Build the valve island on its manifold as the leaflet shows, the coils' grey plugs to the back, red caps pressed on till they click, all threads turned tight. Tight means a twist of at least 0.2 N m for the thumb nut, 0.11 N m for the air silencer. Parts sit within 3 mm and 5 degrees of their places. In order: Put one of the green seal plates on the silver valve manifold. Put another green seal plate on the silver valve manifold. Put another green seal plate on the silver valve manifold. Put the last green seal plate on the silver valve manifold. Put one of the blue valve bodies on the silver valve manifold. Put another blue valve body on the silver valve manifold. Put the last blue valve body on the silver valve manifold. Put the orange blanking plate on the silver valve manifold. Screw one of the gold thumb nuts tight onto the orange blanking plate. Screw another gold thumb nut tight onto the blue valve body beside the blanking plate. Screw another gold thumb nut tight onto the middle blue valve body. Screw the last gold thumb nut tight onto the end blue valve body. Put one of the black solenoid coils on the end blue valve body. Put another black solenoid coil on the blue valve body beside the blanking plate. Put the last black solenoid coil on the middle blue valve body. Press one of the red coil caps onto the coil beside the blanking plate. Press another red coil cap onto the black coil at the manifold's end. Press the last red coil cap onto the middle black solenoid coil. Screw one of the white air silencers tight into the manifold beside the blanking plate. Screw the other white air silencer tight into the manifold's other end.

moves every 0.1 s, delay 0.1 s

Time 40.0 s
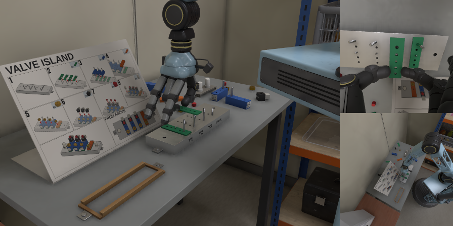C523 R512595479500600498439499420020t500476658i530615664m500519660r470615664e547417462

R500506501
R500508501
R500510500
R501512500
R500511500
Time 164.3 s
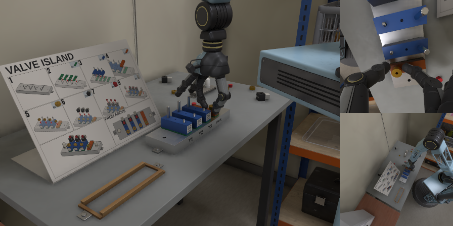C523 R538597490501600499439501579026t500475676i530625657m500525679r470624657e555415470

R517500514m500498499
R508500516m500494498
R497500514m500494498
R485500505m500498500
R481500495
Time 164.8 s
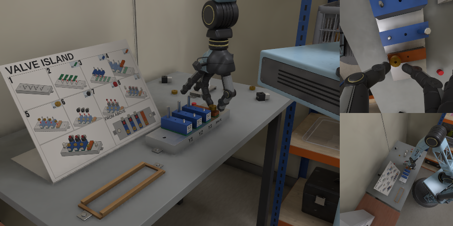C523 R540597496501600499439501579025t500474676i530625657m500522678r470624657e557416474

R483500486m500501500
R489500483
R503500487t500506498
R515500494t500503499
R520500506t500501499
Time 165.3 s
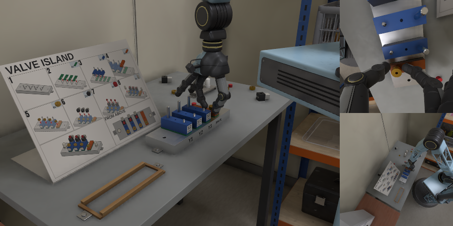C523 R538597490501600499439501579026t500475676i530625657m500525678r470624657e555415470

R517500514m500498500
R509500517t500499500m500494499
R497500514m500494499
R485500504m500498500
R481500494
